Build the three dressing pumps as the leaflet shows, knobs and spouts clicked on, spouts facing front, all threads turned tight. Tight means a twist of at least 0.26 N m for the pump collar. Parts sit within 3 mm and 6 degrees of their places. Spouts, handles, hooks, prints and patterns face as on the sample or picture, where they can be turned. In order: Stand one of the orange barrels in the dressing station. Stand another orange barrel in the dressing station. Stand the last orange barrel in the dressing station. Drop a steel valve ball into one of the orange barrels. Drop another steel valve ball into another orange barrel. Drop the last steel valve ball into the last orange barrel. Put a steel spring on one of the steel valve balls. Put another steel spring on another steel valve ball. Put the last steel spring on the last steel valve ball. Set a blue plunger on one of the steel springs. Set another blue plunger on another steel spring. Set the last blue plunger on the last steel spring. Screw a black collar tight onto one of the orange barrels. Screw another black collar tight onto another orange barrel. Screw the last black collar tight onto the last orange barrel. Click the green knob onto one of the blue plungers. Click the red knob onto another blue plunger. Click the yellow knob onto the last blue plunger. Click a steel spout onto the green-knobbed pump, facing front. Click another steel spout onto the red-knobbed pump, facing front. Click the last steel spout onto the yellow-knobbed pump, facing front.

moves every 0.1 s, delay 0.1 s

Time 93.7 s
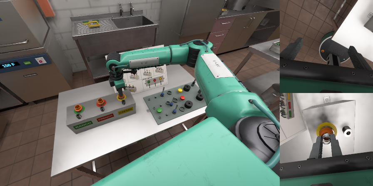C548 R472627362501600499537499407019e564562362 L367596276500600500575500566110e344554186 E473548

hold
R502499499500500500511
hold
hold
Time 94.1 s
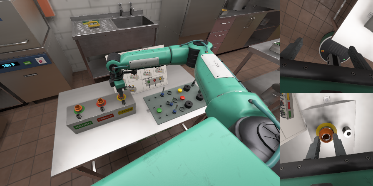C548 R472627362501600499537499407030e564562362 L367596276500600500575500566110e344554186 E473548

R501499500
R501498500
R502490500
R505481501
R519481506
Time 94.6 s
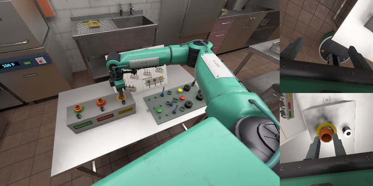C548 R472626362501600499537499407030e564561362 L367596276500600500575500566110e344554186 E473548

R535486512
R546495516
R549502518500500500497
R550507518
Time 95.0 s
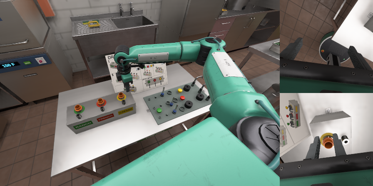C548 R487620367501600499537499407030e581559359 L367596276500600500575500566110e344554186 E473548

R549507517
R550506518
R549505518e539497483
R549506518
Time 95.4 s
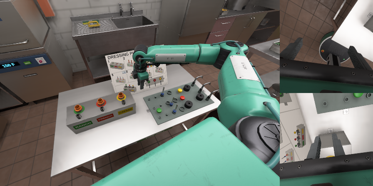C548 R508623375501600499537499407027e599559352 L367596276500600500575500566110e344554186 E473548

R549506517501500500500
R549506517
R549506517500500500497
R547507517500500500497
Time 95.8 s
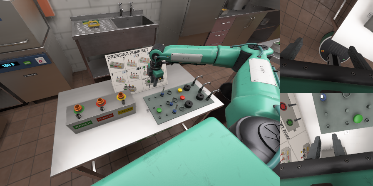C548 R528626382500600500537500407027e613559343 L367596276500600500575500566110e343554186 E473548

R543510516
R529514510
R514515504
R504511501
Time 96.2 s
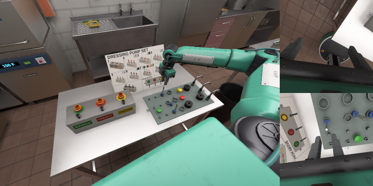C548 R543631388500600500537500407024e619561338 L366595276500600500575500566110e343554186 E473548

hold
R500499499
hold
hold
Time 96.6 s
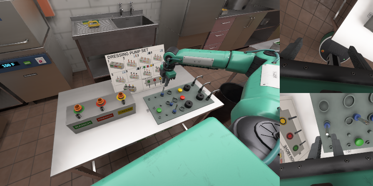C548 R544633388500600500537500407024e619561338 L367596276500600499575500566110e343554186 E473548

hold
R499499499
hold
hold
hold
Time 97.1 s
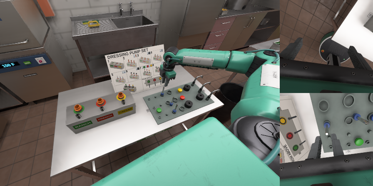C548 R544633388500600500537500407024e619561338 L367596276500600499575500566110e343554186 E473548

R500507499e498498502
R500516498
R500521498
R500522499
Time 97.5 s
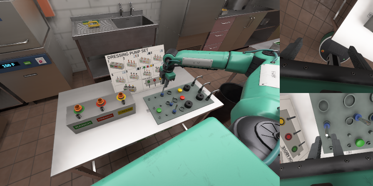C548 R543638388500600500537500407024e618562338 L367596276500600500575500566110e343554186 E473548

R501517499
R501511499
R501506499
hold
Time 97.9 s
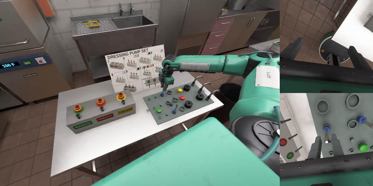C548 R543644388500600500537500407024e617564339 L367596276500600499575500566110e343554186 E473548

R500499499
R500498499500500500484
hold
hold
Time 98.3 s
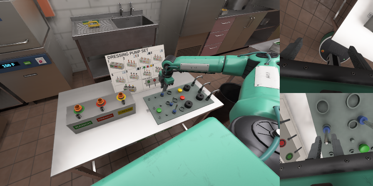C548 R543645388500600500537499407012e617564339 L367596276500600499575500566110e343554186 E473548

hold
R500499499501500501497
hold
R501499499500500500500
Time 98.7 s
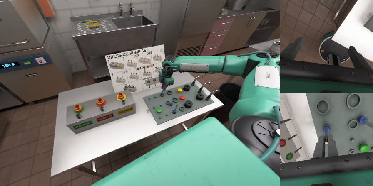C548 R543645388500600500537500407008e618564339 L367596276500600499575500566110e343554186 E473548

hold
hold
R500488499
R498476498
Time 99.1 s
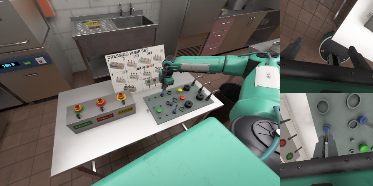C548 R543644388500600500537500407008e618563339 L367596276500600499575500566110e343554186 E473548

R486468494
R472467488
R459468484
R454473481e474492520
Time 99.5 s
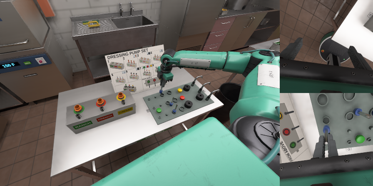C548 R535632385500600500537500407008e614561342 L366596276500600499575500566110e343554186 E473548

R452475480
R452475480
R452476480
R451476480
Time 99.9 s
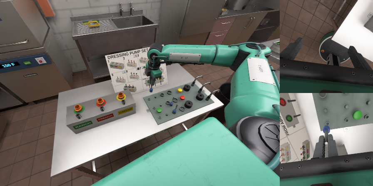C548 R515621377500600500537500407008e601558351 L367596276500600499575500566110e343554186 E473548

R452477480
R451477480e456490518 Le500499502
R452479480e454490516
R451480480e452490514 Le500500503
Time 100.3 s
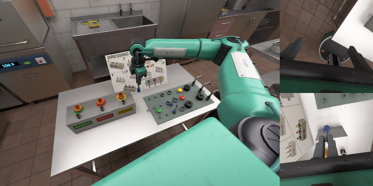C548 R494612369500600500537500407008e583554358 L367596276500600499575500566110e344553186 E473548

R450483479e450491511
R449486479 Le499504502
R449487479e446493506
R449489479 Le500495502
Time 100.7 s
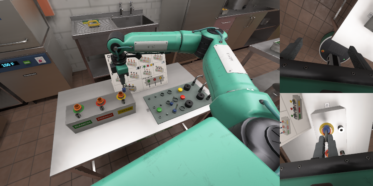C548 R472604361501600500538500407008e562549362 L367595276500600500575500566110e344554186 E473548

R450493479
R448492479
R449495478
R449494479
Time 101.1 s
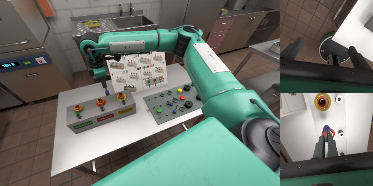C548 R450602352501600500538500407008e539548361 L367596276500600499575500566110e344554186 E473548

R448494479
R449494479
R450494480
R453497481
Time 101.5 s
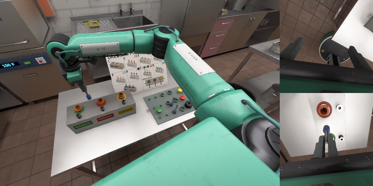C548 R427600344501600500537499407008e516547355 L367596276500600499575500566110e344554186 E473548

R468506486
R484513493
R496511499
hold
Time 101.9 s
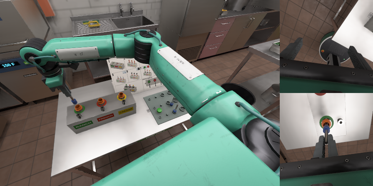C548 R415603340501600500537500407008e507549351 L367596276500600500575500566110e344554186 E473548

hold
hold
hold
R501499499
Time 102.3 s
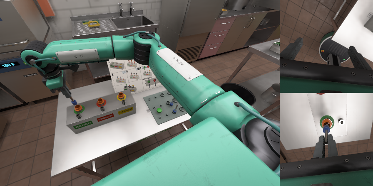C548 R415604340500600500538500407008e507549351 L367596276500600500575500566110e344554186 E473548

R502499499
hold
hold
hold
R502506499
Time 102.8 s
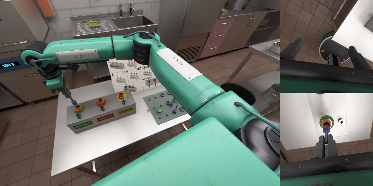C548 R415604339500600500538500407008e507549351 L367596276500600500575500566110e344554186 E473548

R502513499
R502515500
R502512500
R502512500
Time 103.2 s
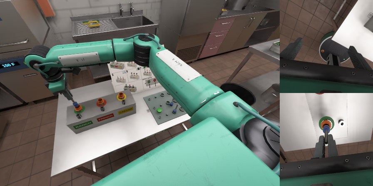C548 R415609339500600500538500407008e507552351 L367596276500600500575500566110e344554186 E473548

R502514499
R502518499
R502521499
R501520500
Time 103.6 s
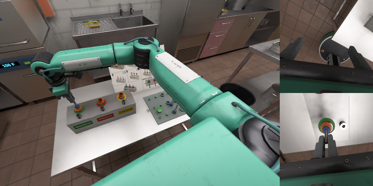C548 R415616339500600500537500407008e507556351 L367596276500600500575500566110e344554186 E473548

R501517499
R502510499
R502508499
R502504500
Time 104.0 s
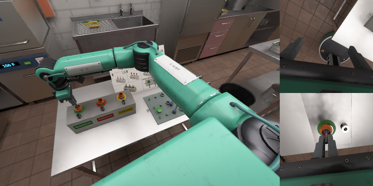C548 R415620340500600500537500407008e506558352 L367596276500600500575500566110e344554187 E473548

R501500500
R502499500
R502499499
hold
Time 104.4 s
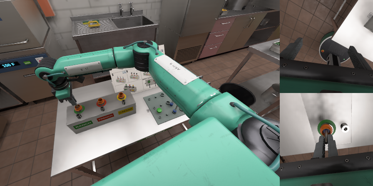C548 R415619339500600500537500407008e507558351 L367596276500600499575500566110e344554186 E473548

hold
hold
R502498499500502500500
hold
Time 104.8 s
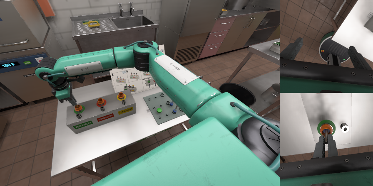C548 R415619339500600500537500407008e507558351 L367596276500600500575500566110e344554186 E473548

R501498500500502501500
hold
hold
hold
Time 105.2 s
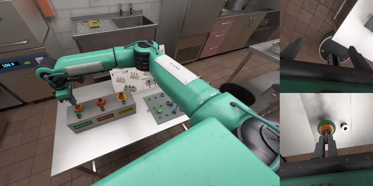C548 R415619339500600500535500406008e507558351 L367596276500600500575500566110e344554186 E473548

R501499499500501500500
R502499499500502500500
hold
hold
hold
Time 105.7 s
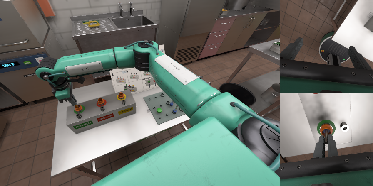C548 R415619339500600500533500406008e507558351 L367596276500600500575500566110e344554186 E473548

R501499499500500500510
hold
hold
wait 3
R502487500
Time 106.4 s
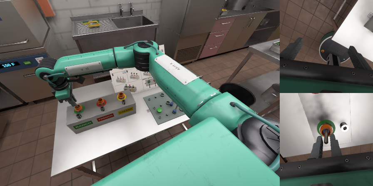C548 R415619339500600500533500406018e507558351 L367596276500600500575500566110e344554186 E473548

R505477500
R520475503
R537482506
R550492510
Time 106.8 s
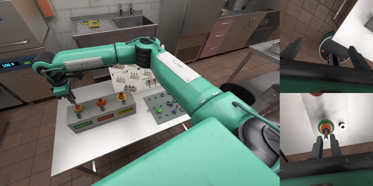C548 R421611340500600500533500406018e515553355 L367596276500600500575500566110e344554186 E473548

R556502511500500500503
R558507511
R557508510500499499500
R557508509
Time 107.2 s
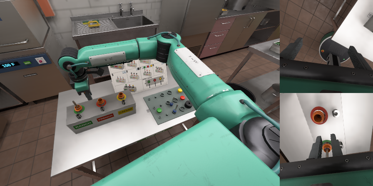C548 R443612344499600501533501406021e537554361 L367596276500600500575500566110e344554186 E473548

R558508510
R558508511
R557508511499499500500
R557507510
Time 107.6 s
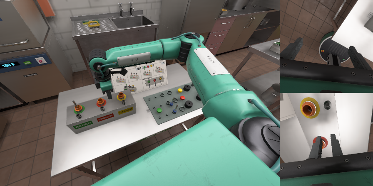C548 R467616348500600501534501406021e561556363 L367596276500600500575500566110e344554186 E473548

R556507510e555502493
R557507510e555500489
R557507510500500499503
R556507510
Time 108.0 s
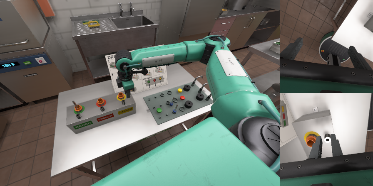C548 R490619352500600500535500406022e585557358 L367596276500600500575500566110e344554186 E473548

R557508511500499500500
R557508510
R557507510
R556507510
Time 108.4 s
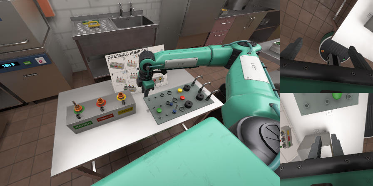C548 R514622357499600500536500407024e609558346 L367596276500600500575500566110e343554186 E473548

R555507510
R555507511500499499500
R556507511
R556508510
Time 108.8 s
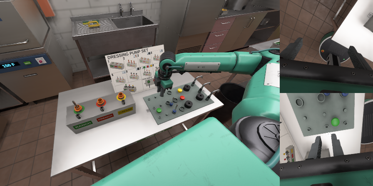C548 R537626361500600500537500407024e627559331 L367596276500600500575500566110e343554186 E473548

R552509509
R536514506
R519518503
R505512501
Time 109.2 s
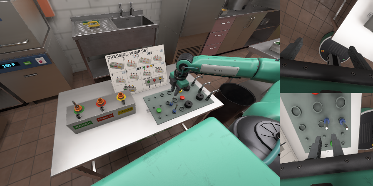C548 R555631365500600500537500407024e635559320 L366596276500600500575500566110e343554186 E473548

R501504499
hold
hold
R500499499
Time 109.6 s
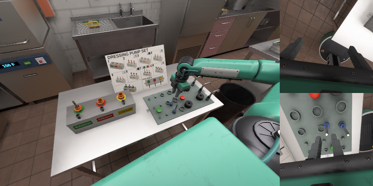C548 R556633364500600500537500407024e635559320 L366596276500600499575500566110e343554186 E473548

hold
R499500500
R499500500
hold
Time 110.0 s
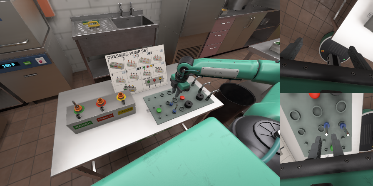C548 R556633365500600500537500407024e635559320 L366596276500600499575500566110e343554186 E473548

R500499499
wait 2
R500508499
R500516499
R500521498
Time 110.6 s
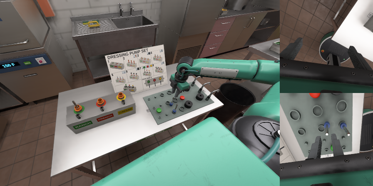C548 R556634365500600500537500407024e634559321 L366596276500600500575500566110e343554186 E473548

R500520499
R501517499
R501512499e498500504
Re498498503
